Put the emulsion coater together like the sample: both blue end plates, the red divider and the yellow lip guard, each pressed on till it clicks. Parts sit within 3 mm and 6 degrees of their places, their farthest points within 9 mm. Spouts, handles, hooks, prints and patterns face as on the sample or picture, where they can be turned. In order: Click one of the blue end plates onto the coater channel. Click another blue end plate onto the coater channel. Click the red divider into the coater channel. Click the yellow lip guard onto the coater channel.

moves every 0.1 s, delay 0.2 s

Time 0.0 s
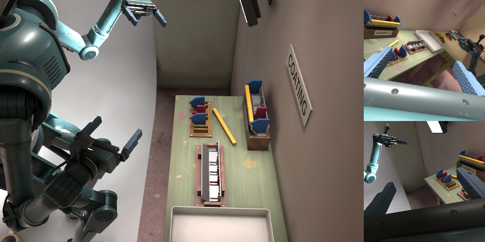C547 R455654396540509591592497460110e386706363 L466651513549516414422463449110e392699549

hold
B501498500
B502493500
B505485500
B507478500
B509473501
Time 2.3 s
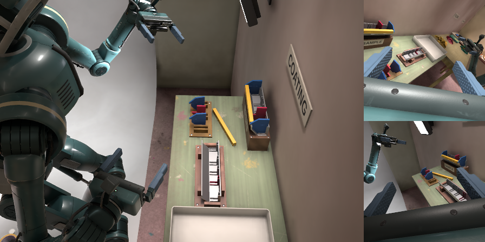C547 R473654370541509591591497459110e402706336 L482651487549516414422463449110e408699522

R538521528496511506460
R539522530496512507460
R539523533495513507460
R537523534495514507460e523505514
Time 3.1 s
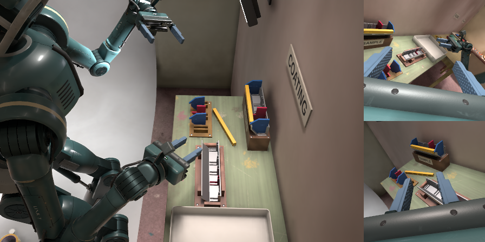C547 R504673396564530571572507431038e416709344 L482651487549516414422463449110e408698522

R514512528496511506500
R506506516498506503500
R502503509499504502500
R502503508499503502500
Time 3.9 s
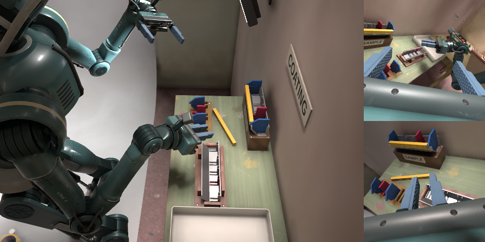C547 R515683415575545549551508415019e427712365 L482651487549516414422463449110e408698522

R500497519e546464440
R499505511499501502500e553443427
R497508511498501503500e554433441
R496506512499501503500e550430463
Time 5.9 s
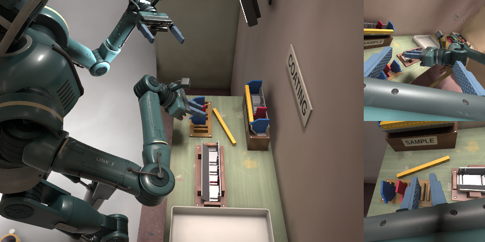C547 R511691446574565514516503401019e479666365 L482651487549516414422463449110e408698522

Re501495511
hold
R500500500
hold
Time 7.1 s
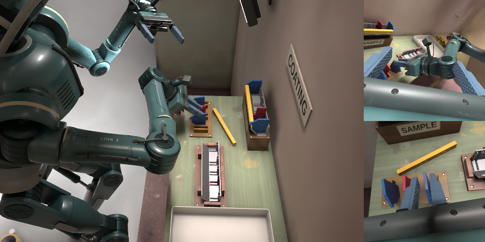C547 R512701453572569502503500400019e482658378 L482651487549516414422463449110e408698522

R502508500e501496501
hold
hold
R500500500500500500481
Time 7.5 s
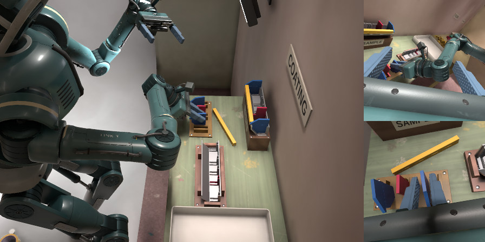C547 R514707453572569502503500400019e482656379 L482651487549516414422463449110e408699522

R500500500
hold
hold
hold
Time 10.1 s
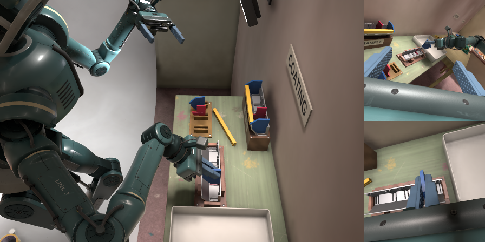C547 R520691380572569497494501400005e459643314 L482651487549516414422463449110e408699522

hold
hold
R500500501
hold
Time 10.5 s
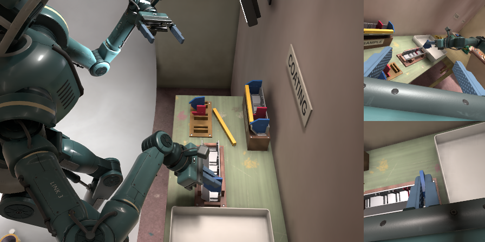C547 R520692377572569495494500400005e455642311 L482651487549516414422463449110e408699522

R498504500
R497507500501500499500
R498510500
R499514499
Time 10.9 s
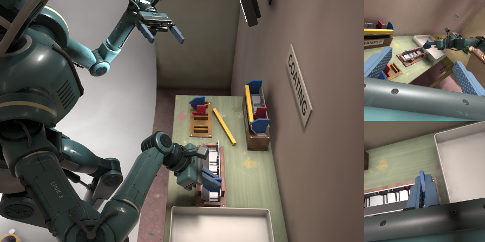C547 R520694377572569496493500400005e455642311 L482651487549516414422463449110e408698522

R500517500
R500519501
R501517500
R500514500
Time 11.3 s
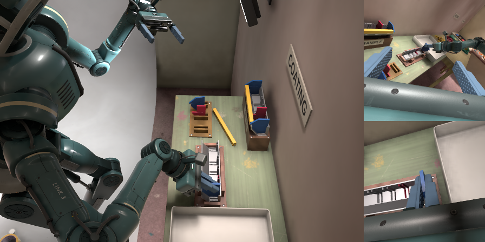C547 R519700377573569496493501400005e455644311 L482651487549516414422463449110e408698522

R500511500
R500511500
R500514500
R499518500501500502500
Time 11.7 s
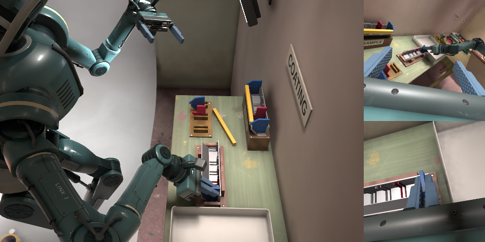C547 R520704377573568496493501400005e456647312 L482651487549516414422463449110e408698522

hold
hold
hold
hold
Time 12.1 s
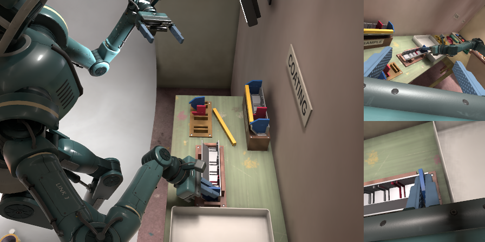C547 R520706377574567495493500400005e456648312 L482651487549516414422463449110e407698522

R499508500
R499504500
R499499500
R499496500
R499495501
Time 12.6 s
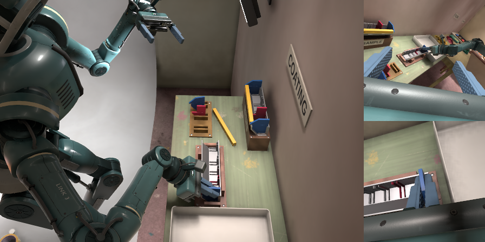C547 R520706377574568496493501400005e456648312 L482651487549516414422463449110e408699522

hold
hold
hold
R500500500
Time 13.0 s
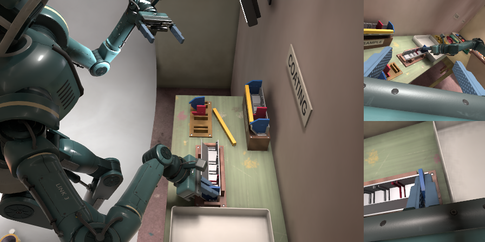C547 R520705377572569495493500400005e456647312 L482651487549516414422463449110e408698522

R500502500e501496500
R500503500e501499501
R500503500500500500514e501500501
hold
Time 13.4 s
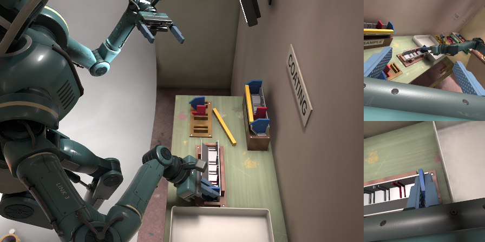C547 R520706377572569496493501400005e456646312 L482651487549516414422463449110e408698522

hold
hold
hold
hold
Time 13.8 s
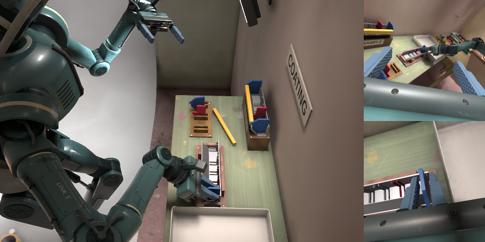C547 R520706377572569496493501400019e456646312 L482651487549516414422463449110e408698522

R498492500
R496483500
R494473501
R494466505
R495471522500498500500
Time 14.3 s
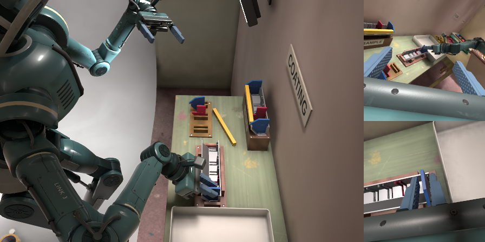C547 R518701377572569496493501400019e455645311 L482651487549516414422463449110e408698522

R496481540500497500500
R497492550499497500500e538501536
R497498552499497500500e537504540
R496501552500496500500e532506542
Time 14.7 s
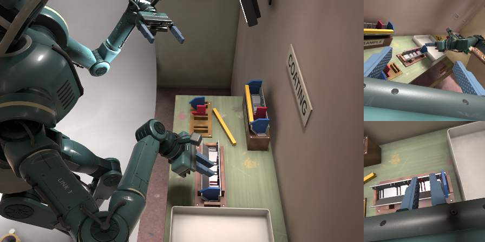C547 R516690389572569498496501400019e460643316 L482651487549516414422463449110e408699522

R495502552500496500500e529504545
R496501553500496499500
R496501552500496500500
R495502553500496500500
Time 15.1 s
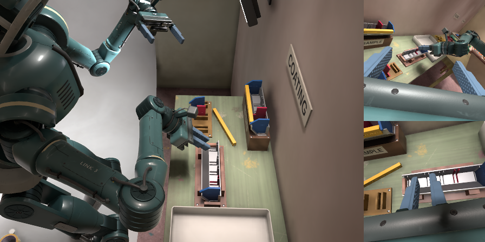C547 R514691413572569502502500400019e475645335 L482651487549516414422463449110e408699522

R496501554500496500500e514502549
R496501552500497500500
R495501553501496500500
R495501553501496500500
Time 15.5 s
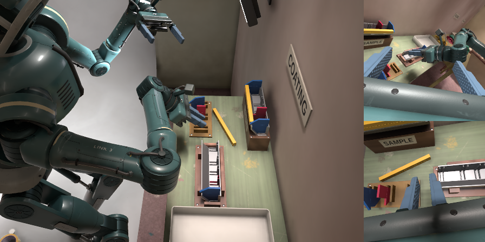C547 R512691436572569506508500400019e483647357 L482651487549516414422463449110e408699522

R496501552500496499500
R496502550500496499500
R496502546500496500500
R497503535e494499530
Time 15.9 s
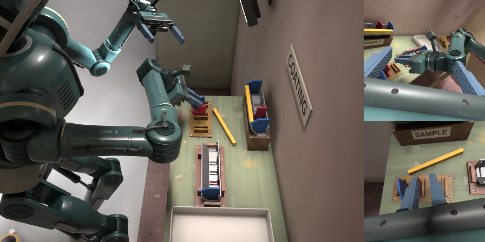C547 R510692460572569510513500401019e484649379 L482651487549516414422463449110e408699523

R498505522501498500500
R500503509
R500502502
R500500500500500500500
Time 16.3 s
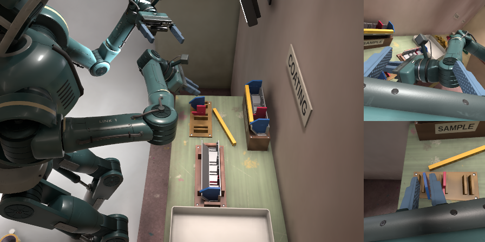C547 R509694473571569512516501401019e481649393 L482651487549516414422463449110e408699523

hold
R500501500
R502505500
R505510501
R506515501
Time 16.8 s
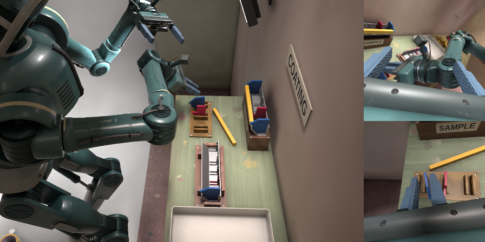C547 R509694473571569512516501401019e481650394 L482651487549516414422463449110e408699522

R506518502
R506518502500501500500
R505517501
R503514500
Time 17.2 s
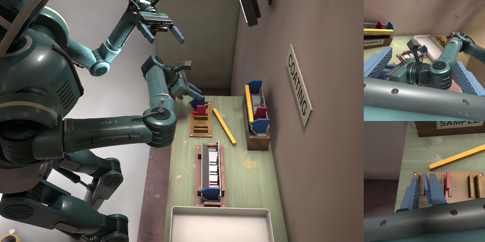C547 R512701474571569512516500401019e480653394 L482651487549516414422463449110e408699522

R502510500
hold
hold
R500500500500500500481
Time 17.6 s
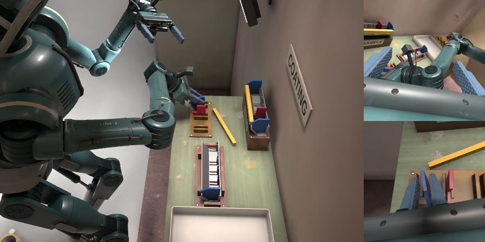C547 R513707474571569511515500401019e479656395 L482651487549516414422463449110e408699522

hold
hold
hold
hold
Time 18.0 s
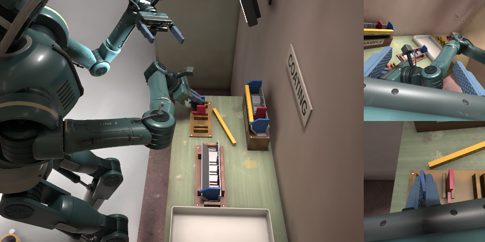C547 R513707474571569511515500401005e479656395 L482651487549516414422463449110e408699522

hold
R500492500
R500483499
R501472497
R502463493
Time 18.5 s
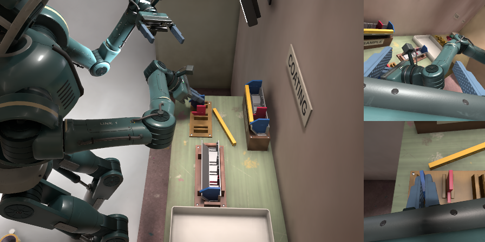C547 R513704474571569511516500401005e479655395 L482651487549516414422463449110e408699522

R503462480500502500500
R506466466500505500500
R508474456500506500500
R509482451499507500500e506486460
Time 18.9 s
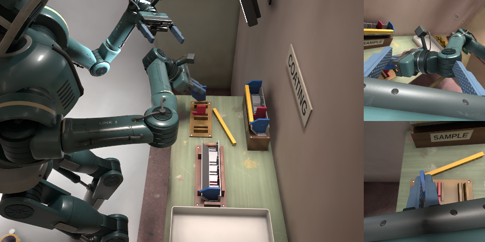C547 R514689468572569510514501401005e482648390 L482651487549516414422463449110e408699522

R509485449499507500500
R509486450500507501500
R509487450500507501500
R508491451500507500500
